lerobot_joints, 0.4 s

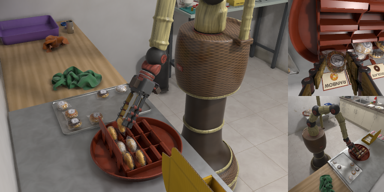R joints -31 34 32 95 10 -27 12, 659 347 87, 64 29 -71, -21 96 20, 46. Torso joints 342. Base. Camera 980 1226 778, -36 -77 -53, -90 43 -1
{"j1.pos": -30.6, "j2.pos": 34.5, "j3.pos": 32.4, "j4.pos": 94.7, "j5.pos": 10.2, "j6.pos": -26.6, "j7.pos": 11.8, "grip.pos": 35, "t1.pos": 341.9, "forward.pos": 0.0, "left.pos": 0.0, "turn_left.pos": 0.0}

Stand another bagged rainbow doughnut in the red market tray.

{"j1.pos": -30.3, "j2.pos": 35.7, "j3.pos": 32.8, "j4.pos": 93.7, "j5.pos": 8.2, "j6.pos": -26.7, "j7.pos": 13.1, "grip.pos": 34, "t1.pos": 342.0, "forward.pos": 0.0, "left.pos": 0.0, "turn_left.pos": 0.0}
